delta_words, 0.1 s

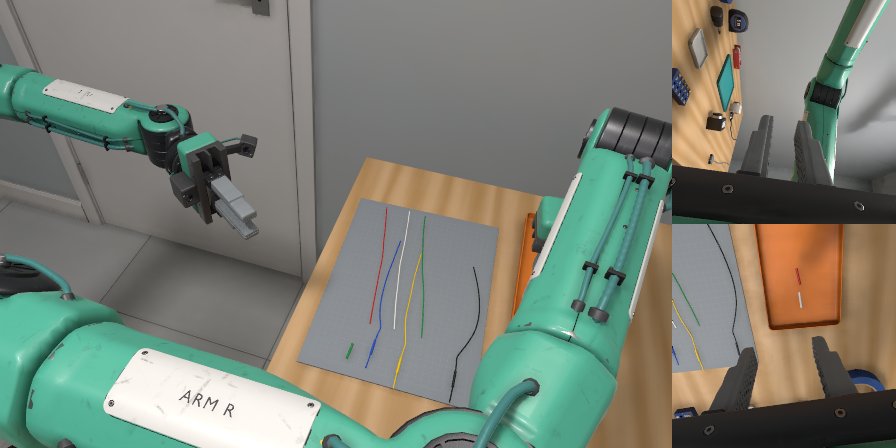R 281 538 408, 0 100 0, 97 0 -24, 50. L -105 492 471, 61 0 -79, 1 -100 0, 20. Camera 1506, 1 73 69, 100 -1 0

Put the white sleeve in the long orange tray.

done
